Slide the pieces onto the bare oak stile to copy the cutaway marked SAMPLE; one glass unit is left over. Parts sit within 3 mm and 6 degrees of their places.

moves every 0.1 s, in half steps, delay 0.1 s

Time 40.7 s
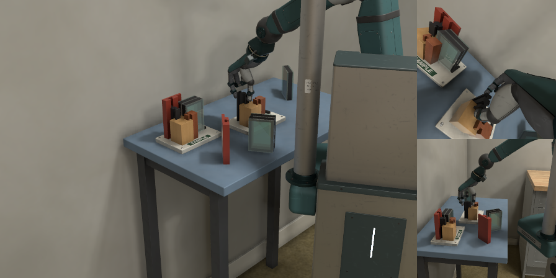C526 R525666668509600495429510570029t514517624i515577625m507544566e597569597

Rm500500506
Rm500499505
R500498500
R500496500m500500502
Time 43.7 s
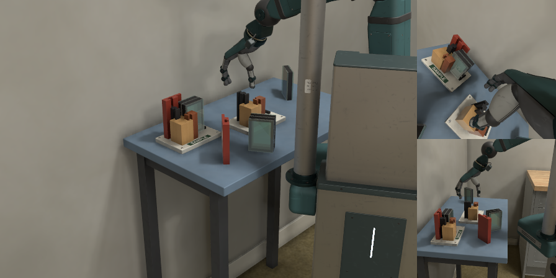C526 R522652657511599497421511560072t515505624i524591625m506592625e604568589

R462486374502456493500t500512500i500489500m500488500
R462492371503452492500t500510500i500489500m500488500
R462498377503452492500t500500499i500498500m500499500
R468506396503456492500t500498500i500498500m500499500
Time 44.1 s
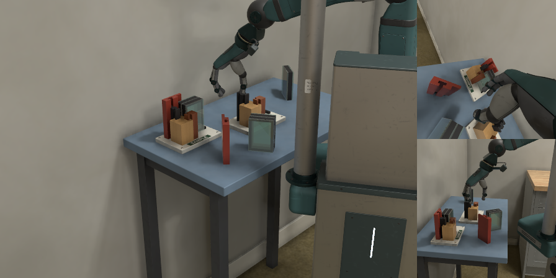C526 R516649633517598505406514532042t515519624i524576626m506577625e610568584

R474514420504464493500t500500499i500498500m500498500
R485518449503474494500t501509499i499493499m500493499
R492516471502486496500t500504500i500496500m500495500
R495510486500494500500t500502500m500498499
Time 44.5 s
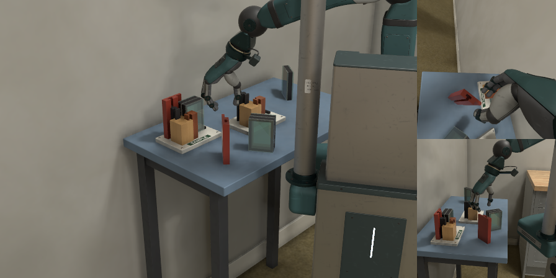C526 R511652617520597514402519506034t516523623i524571625m506572625e609568585

Rt499497501m500500501
Rt500499501
hold
Rt500501500
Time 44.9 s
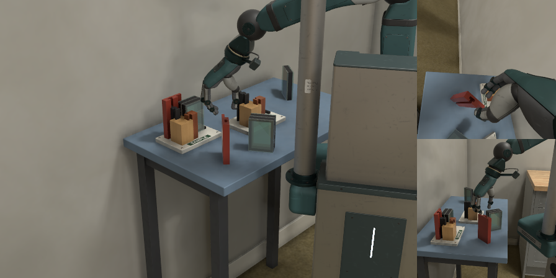C526 R511652615519597514402519504034t515522625i524571626m506572626e609568585

hold
R500504500499500499500m500500499
R501514501499498496500
R503524503500498494500
R503534500
